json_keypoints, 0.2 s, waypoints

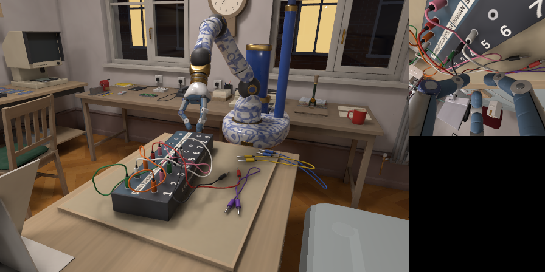R 618 -70 185, 57 14 -81, -33 94 -7, 25, tips 0 -21 146, 18 10 147, -18 10 147. Base. Camera 1405 236 478, -88 -31 -36, -33 94 1
{"arm": {"points": [549.2, -87.1, 281.7, 625.4, -91.0, 186.4, 610.4, -48.6, 183.3], "thumb": [0.0, -20.6, 146.4], "index": [17.8, 10.1, 146.5], "middle": [-17.7, 10.4, 146.7]}, "base": [0.0, 0.0, 0.000]}

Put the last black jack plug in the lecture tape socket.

{"arm": {"points": [545.5, -27.3, 281.0, 625.6, -39.4, 189.6, 601.7, -3.6, 175.2], "thumb": [0.0, -20.7, 146.5], "index": [18.1, 10.2, 146.6], "middle": [-18.2, 10.0, 146.6]}, "base": [-0.1, 0.0, 0.000]}
